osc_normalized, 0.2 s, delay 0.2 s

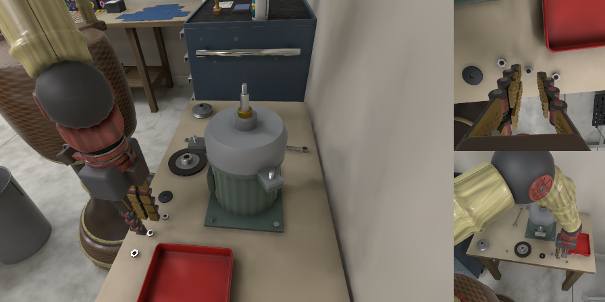R 570 -193 778, 0 1 -100, 38 -92 -1, 22. Camera 881 -316 1191, -45 60 -66, 83 55 -6

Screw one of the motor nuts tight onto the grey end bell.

[0.000, 0.000, 0.000, 0.000, 0.000, 0.000, 0.67]
